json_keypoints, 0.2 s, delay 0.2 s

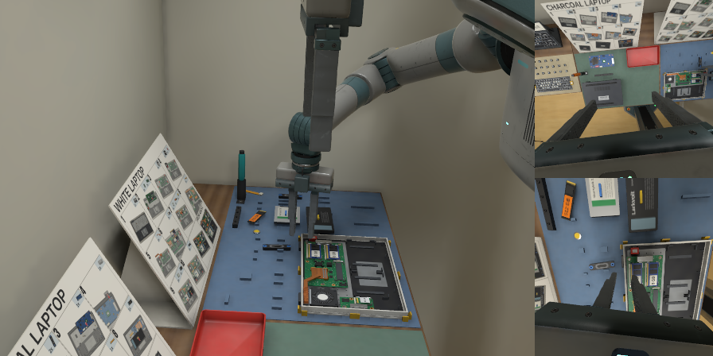R 453 -358 66, 0 0 -100, -97 24 0, 34. L 486 193 513, 0 0 -100, 0 -100 0, 128. Base. Camera 550 908 736, -1 -92 -39, -100 0 3
{"right": {"points": [453.2, -358.0, 186.0, 478.9, -364.8, 65.9, 426.6, -351.5, 66.1]}, "left": {"points": [485.8, 193.0, 632.9, 485.7, 118.9, 513.0, 485.5, 266.9, 512.9]}, "base": [0.0, 0.0, 0.000]}

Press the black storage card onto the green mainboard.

{"right": {"points": [524.0, -480.4, 177.7, 549.5, -490.1, 57.8, 498.9, -471.2, 57.7]}, "left": {"points": [486.3, 192.7, 632.9, 486.1, 118.6, 513.0, 485.9, 266.6, 512.9]}, "base": [0.0, 0.2, 0.000]}
